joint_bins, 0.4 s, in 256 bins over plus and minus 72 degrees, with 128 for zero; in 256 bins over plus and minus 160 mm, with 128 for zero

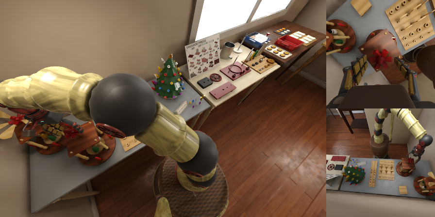R joints -52 18 16 76 1 70 72, 424 504 1037, 0 1 -100, -35 -94 -1, 90. Torso joints 112. Base. Camera 40 171 1589, 50 -21 -84, -38 -92 1

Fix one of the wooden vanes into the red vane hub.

129 128 123 123 128 138 131 174 128 128 128 128
